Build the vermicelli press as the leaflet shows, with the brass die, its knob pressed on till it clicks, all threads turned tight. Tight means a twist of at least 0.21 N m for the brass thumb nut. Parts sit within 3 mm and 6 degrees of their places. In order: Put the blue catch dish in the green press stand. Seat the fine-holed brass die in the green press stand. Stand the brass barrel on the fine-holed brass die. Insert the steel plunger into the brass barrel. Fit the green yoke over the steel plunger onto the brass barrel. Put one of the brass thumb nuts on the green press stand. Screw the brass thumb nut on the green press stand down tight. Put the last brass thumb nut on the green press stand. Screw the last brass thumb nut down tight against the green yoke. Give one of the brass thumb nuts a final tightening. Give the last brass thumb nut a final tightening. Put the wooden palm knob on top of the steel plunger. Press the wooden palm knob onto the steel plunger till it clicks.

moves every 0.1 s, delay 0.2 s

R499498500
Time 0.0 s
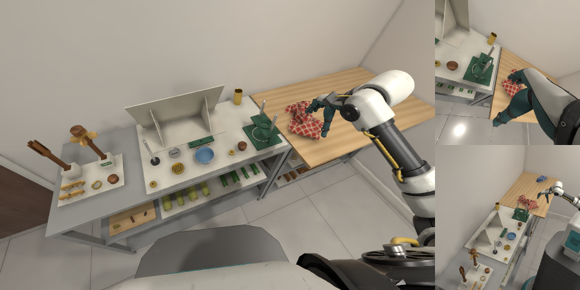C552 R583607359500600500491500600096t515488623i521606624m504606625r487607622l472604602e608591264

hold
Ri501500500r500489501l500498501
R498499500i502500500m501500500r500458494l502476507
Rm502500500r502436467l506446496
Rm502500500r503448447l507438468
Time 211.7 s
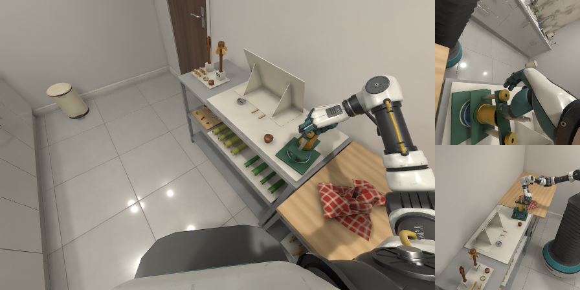C552 R585622359499597524400500495041t515518624i523574626m506574625r490540566l479539560e601594276

Rt500512500i500490500m500488500
Rt500500499i500496499m500499500
Rt501514496i499491497m500494497r500500499l500500499
R500500500t503529489i498484494m499487493r500500497l500500497
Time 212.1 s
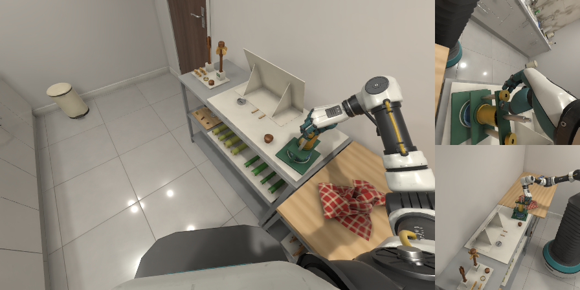C552 R585622359499597524400500495024t515526625i524566627m506566626r490540566l479539560e602594276

Rt504538483i497479492m499482491l501500497
Rt504536484r500500497
R500499499500503500500t503536484i496479492m500482492r500500497l501501497
R499499499500507500500r500500497
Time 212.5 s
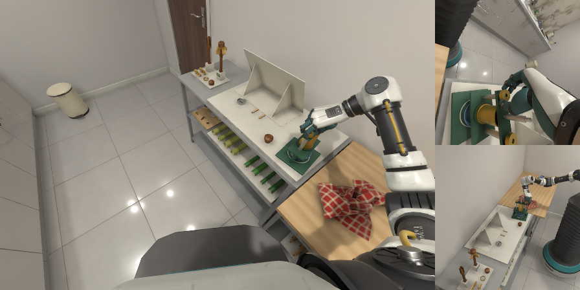C552 R586623359499597524400500495021t516529624i525565626m506565625r490540563l479539557e601594276

R499499499500512499500r500500497
R499499499500517499500r500500497l500500498
R499499499500519500500
R499499499500520500500t506535484r500501497l500500498
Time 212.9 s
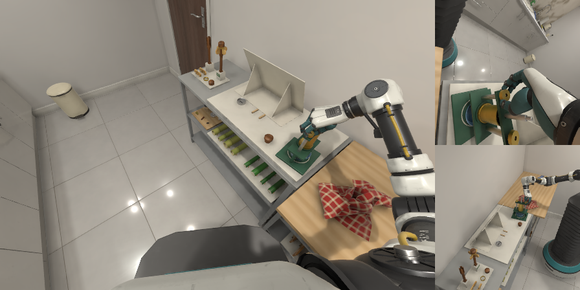C552 R586623359502597524400500507021t514529624i525564626m507565625r490540560l479540554e603594273

R499499500500516500500
Rt510535485l500501499
R500498500501503499500
Rt513534485i496482494r499501499l500501499
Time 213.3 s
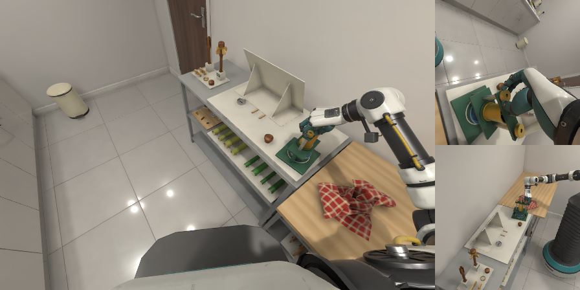C552 R585623359507597522405500530020t510529624i525562625m507566625r491541557l479540552e608590266

hold
R500498500500502500500t513533486i495483494m498482492r499502499l500501499
R500498500500506500500t513532487m498483493
R499499500500512499500t513531487i495484494
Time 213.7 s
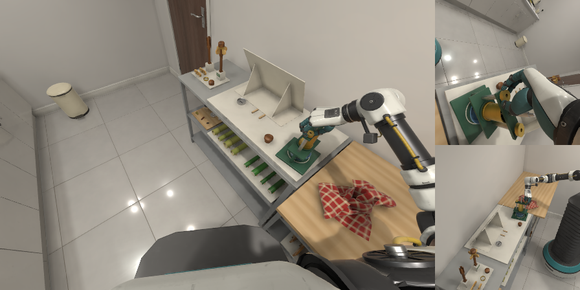C552 R585623358507597523405500530020t511529624i526562626m507565625r490542556l478541551e609589265

R500499501500515499500m499484493
R500499501501515499500
R500498501501510500500
hold
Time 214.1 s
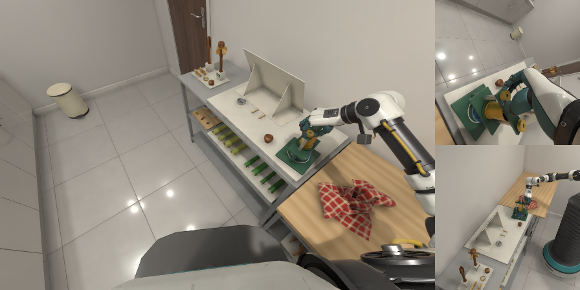C552 R585623358510597521410500544020t513529624i524562626m505566625r490543556l478542551e611588263

Rt512532486i496483493m500483492
hold
hold
R500498502500507499500t512534485i497482493m501482492
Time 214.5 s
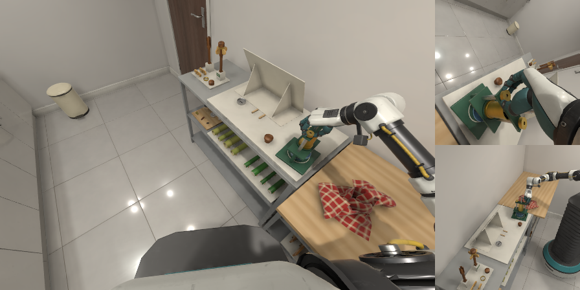C552 R585623358511597521413499549020t513529624i524563625m505566625r490543556l478542551e612586261

R500498502500513499500t512535484i497481493
R500498501500517499500
R500499501501516500500
R501499502501511499500t509533485m498480491
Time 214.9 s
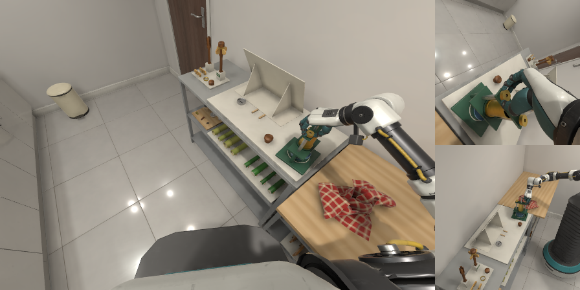C552 R585623358514597519418500557020t513529624i525562625m507566625r490543556l478542551e612586260

Rt500527488m498479490
R504498502t491515494m499482493
Rt491508497i498488495m499486494
Rt491507498i498489496m499487495
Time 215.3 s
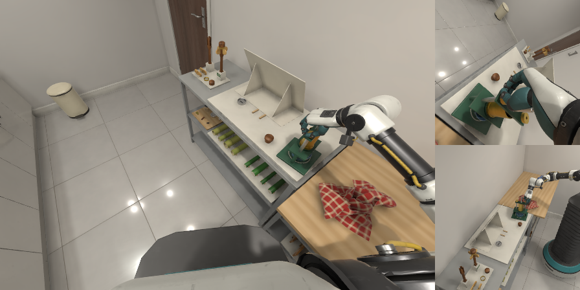C552 R585623358516597518425500566000t528550616i523556624m506560624r490543556l478542551e613587258

R505496501t490500501i499492498m499491496
R505493501t489496503i499494499m500493498
R505490501t488492504i499495499m500494498
R504488501t488490504i499497499m500496498
